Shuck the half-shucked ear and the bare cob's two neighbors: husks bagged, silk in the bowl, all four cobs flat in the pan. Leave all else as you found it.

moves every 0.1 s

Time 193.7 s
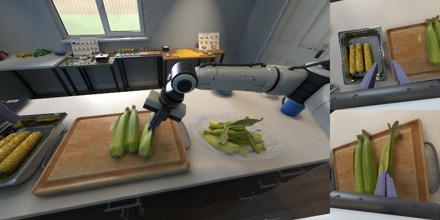C541 R489591327461591515591541489002e590530309 L391557306496597522599501514048e372514224 E488541

L550479500499499499500e511477516
L547481501499499499500e513476516
L529488501
L509497501499500499500
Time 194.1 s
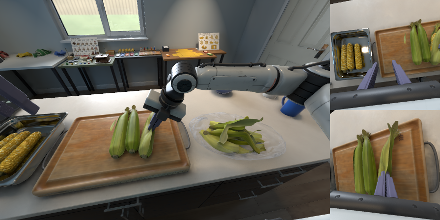C541 R489591327461591515591541489002e590530309 L410549306496598521599501516048e377506230 E488541

hold
hold
hold
hold
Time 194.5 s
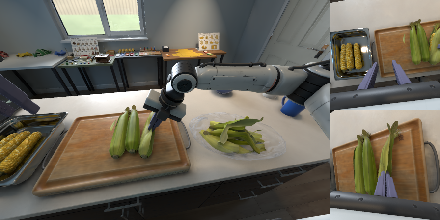C541 R489591327461591515591541489002e590530309 L410549306497598521599500515048e377506230 E488541

L499501503
hold
L499501503
hold
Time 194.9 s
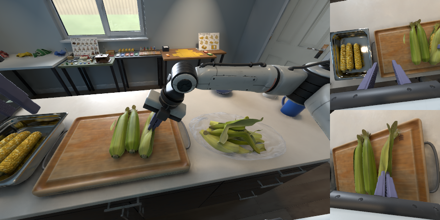C541 R489591327461591515591541489002e590530309 L410549306497598521599500515048e377506230 E488541

hold
hold
R502499496
R502489490e498486499
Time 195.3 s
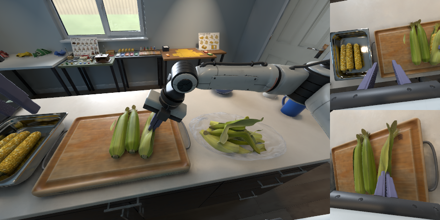C541 R490590325462591516591540488002e590530308 L410549306497598520599500515048e377506230 E488541

R499480486e498485499
R499475484e497487499 L502499499500499499528
R500474484500500500500e499486498 L512499500497495495500
R500475486 L521499502494491491500
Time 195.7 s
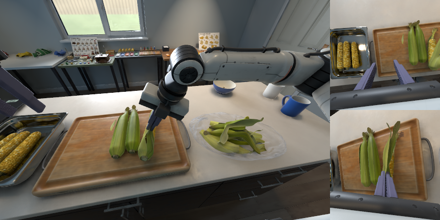C541 R490580318463592516591539489002e590523308 L413549306501598517598495521070e378505231 E488541

R499474486501497501500 L525498504493489489500
R498472487503494502500 L526498503493489488500
R498470488506491502500 L526498503492489488500
R498468490508487503500 L526497503492488488500
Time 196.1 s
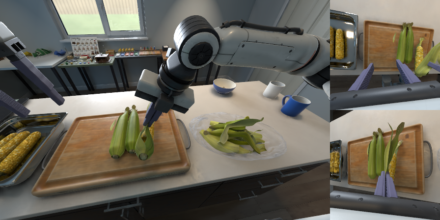C541 R489567313459589518591541501002e590518306 L425547308517598507590482539076e381503238 E488541

R498469492509485504500 L527497504493488488500
R498471493509485504500 L527497504493489489500
R499472494509485504500e511495494 L526497504493489489500
R500473496509485504500e513495493 L526497504493489488500
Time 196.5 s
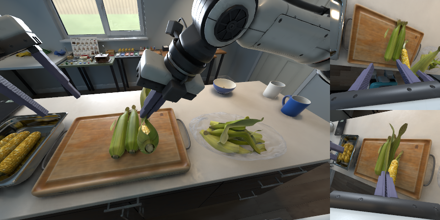C541 R488554310450584520585545528002e594516304 L436546310533594501578472556076e384503243 E488541

R503475499509485504500 L526497504493489488500
R505477502509485504500 L526496504493489488500
R508479505509485504500 L526496504493489488500e502501504
R510480508509485504500 L525496505493488488500
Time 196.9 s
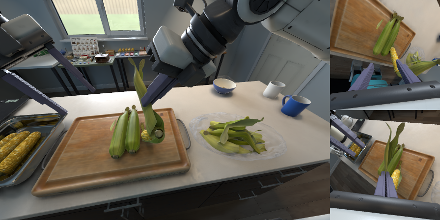C541 R491545311440578519573543552002e601517301 L448544312550587498561467572076e385504246 E488541

R512482510509485504500 L525495505493488488500
R513483512509485503500 L526496505493489488500
R514484513509485503500 L526496505493489488500
R515484514510485504500 L525495505493489488500
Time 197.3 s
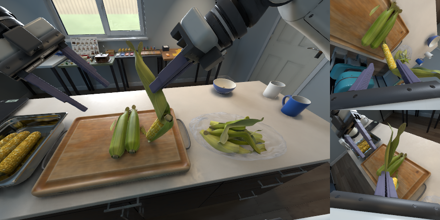C541 R497537317432572514556538573002e608521298 L459542314565576499541466585076e385506248 E488541

R516484514510485504500 L525495505493489488500
R516484513509485504500 L526495506493489488500
R515484513509485504500 L525495506493488488500
R515484514510485504500 L524496506493488488500
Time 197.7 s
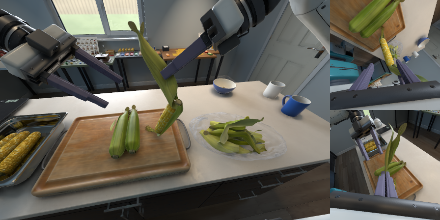C541 R504530323425566508536530589002e613526295 L471540317577563504519471594076e384509248 E488541

R515483512510485503500e503503498 L524495506493489488500
R513482511510485503500e500500500 L525495507493489488500
R510480509510485504500 L525494507492489488500
R507477506509485504500 L524494506492489489500
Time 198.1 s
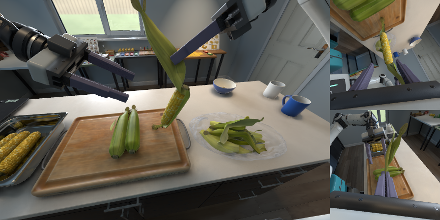C541 R509522327421561499513517598002e613527295 L482538320586549511498481598076e383511249 E488541

R504474503509485504500 L523495506493489489500
R502471501510486504500 L523495507493488488500e499502500
R500470499510486504500 L523495507493488488500
R500472499509486503500 L522495506494489489500
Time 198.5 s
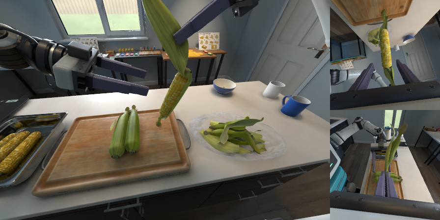C541 R510510328419558490490503599002e607524300 L492536323591536522479494597076e383512250 E488541

R499483499505491502500 L513497504496494493500
hold
R500499500
hold
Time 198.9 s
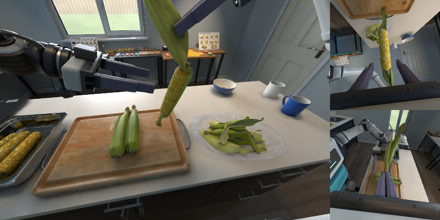C541 R510507328419557487485500599002e603522301 L494535324591533524475497597076e383513250 E488541

L500500500
R500500500501500501500
L500500499
L501500498
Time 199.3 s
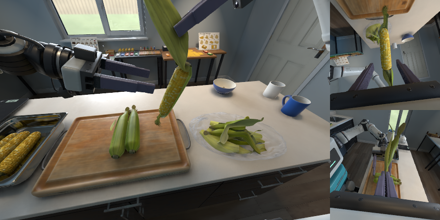C541 R510507328419557488485500599002e604523301 L494535323591533524475497597076e383513250 E488541

hold
L500500499
hold
hold
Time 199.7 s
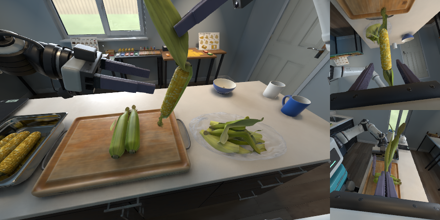C541 R510507328419557488485500599002e604523301 L494535323591533524475497597076e383513250 E488541

hold
hold
hold
hold
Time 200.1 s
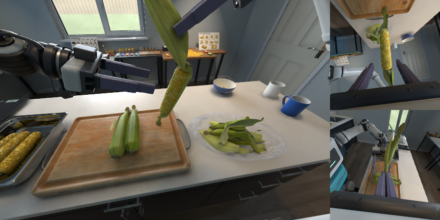C541 R510507328419557488485500599002e604523301 L494535323591533524475497597076e383513250 E488541

hold
hold
hold
hold
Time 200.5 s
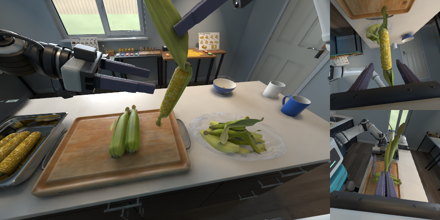C541 R510507328419557488485500599002e604523301 L494535323591533524475497597076e383513250 E488541

hold
hold
hold
hold
L514499504501504499500
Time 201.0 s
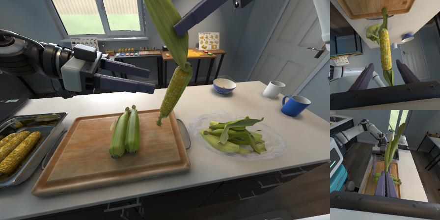C541 R510507328419557488485500599002e604523301 L494535323591533524475497597076e383513250 E488541

L527499509502507498500
R501499501 L532500511502508498500
L531501510502508499500
L527502507502505499500
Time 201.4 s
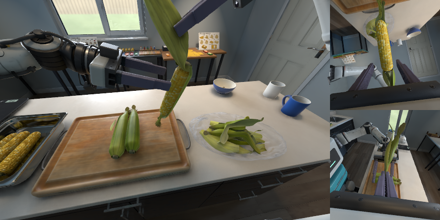C541 R510507328419557488485500599002e604523301 L507535327594530514487494599076e392516263 E488541

L523505504
L522506503
L520506503
L513504502
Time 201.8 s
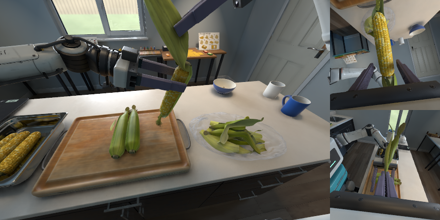C541 R510507328419557488485499599002e604523301 L517538329595529513489494599076e398517269 E488541

hold
hold
L499500499500500500460
L500500499500500500460
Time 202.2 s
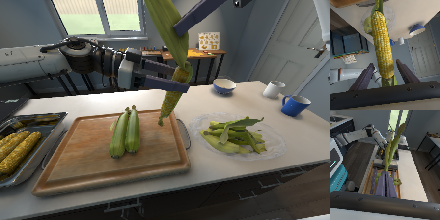C541 R510507328419557488485500599002e604523301 L518538329595529513488494599076e399517269 E488541

L500500500500500500460
hold
L500500500500500500460
L500500499500500500490
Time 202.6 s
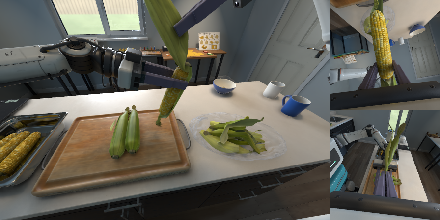C541 R510507328418557488485500599002e604523301 L518538329595529513488494599047e399517269 E488541

L500500499500500500490
L500500500500500500490
hold
hold
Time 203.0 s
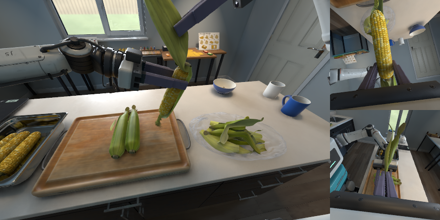C541 R510507328418557488485500599002e604523301 L518538329595529513488494599046e399517269 E488541

hold
hold
hold
hold
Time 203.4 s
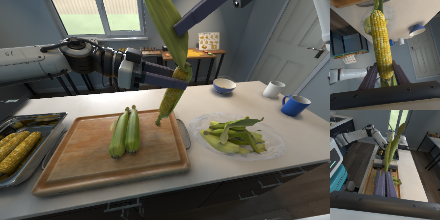C541 R510507328418557488485500599002e604523301 L518538329595529513488494599046e399517269 E488541

hold
hold
hold
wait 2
R502502499500502500500 L495503498500501506500
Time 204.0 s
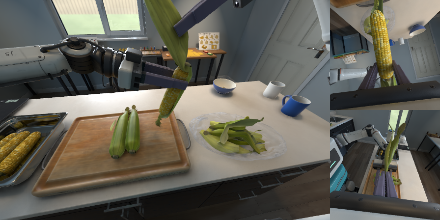C541 R510507328418557488485500599002e604523301 L518538329595529513488494599046e399517269 E488541

R503506497500504500500 L490507496499502512500
R505507497500504500500 L489508496498502515500
R505508497500504500500 L488508496498502515500
R505509497500505499500 L487508497499502515500
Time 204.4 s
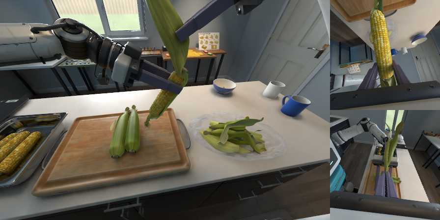C541 R511510327418556493491500600002e608525298 L514542327587548509493495600046e403506267 E488541

R504510497500505499500 L487507497499502514500
R504510497500504499500 L488507496498501514500
R504511498500504499500e512504491 L488507497498501514500
R504511498500504499500e511502491 L487506497498502515500
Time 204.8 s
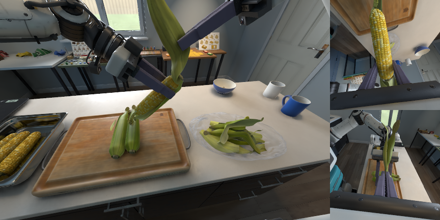C541 R512514326417556499498499600002e613528295 L509545326575566506496496600046e408497266 E488541

R503512497500504499500e511504491 L487505497498502515500
R503513497499505499500 L487505497499502514500
R503513497499505500500 L487505497499502514500
R502513497500504499500 L487505496498502515500
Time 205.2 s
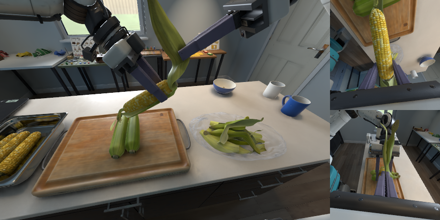C541 R513520324417556505505500600002e618530291 L503548325558581502500498600046e416490266 E488541

R502512498500504499500 L489504497498501514500
R501508499 L493502499499501508500
L497500499
R501502500 L498500499500500500500
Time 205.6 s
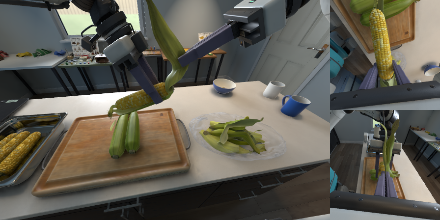C541 R513523324417556508509500600002e620531289 L500549324547588499502500600046e421487266 E488541

L499499500
hold
hold
hold
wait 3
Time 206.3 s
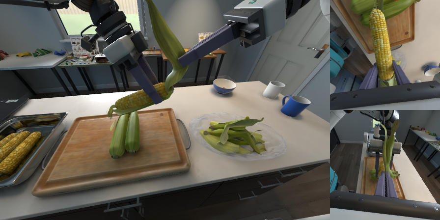C541 R513523324417556508509500600002e620531289 L500549324547588499502500600046e421487266 E488541

R505495499
R510490499
R512487500
R513486500
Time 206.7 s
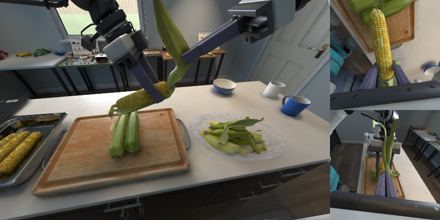C541 R516520324418556507509500600002e621531289 L501548324548588499502500600046e421487266 E488541

R515486500
R518485501
R520486500
R514491499
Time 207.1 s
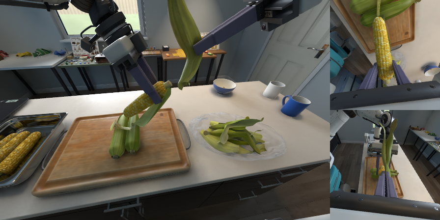C541 R522515324418556508509500600002e622529287 L500549324547588499502500600046e421487266 E488541

R513492499
R513493500
R513493500
R514492499
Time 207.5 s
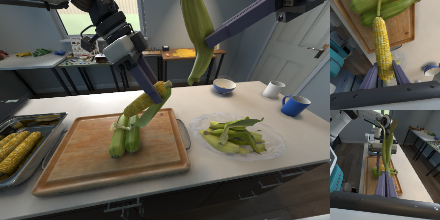C541 R528512323418557507509500600002e623529286 L500549324547588499502500600046e421487266 E488541

R514491499
R513492499
R513492500e503495495
R513492500
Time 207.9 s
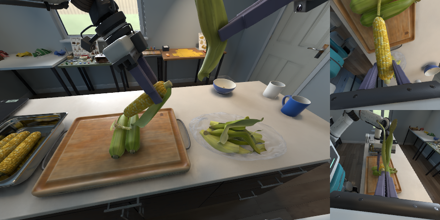C541 R534508323418557507509500600002e624527284 L500549324547588499502500600046e421487266 E488541

R513492500
R512493499
R508495500
hold
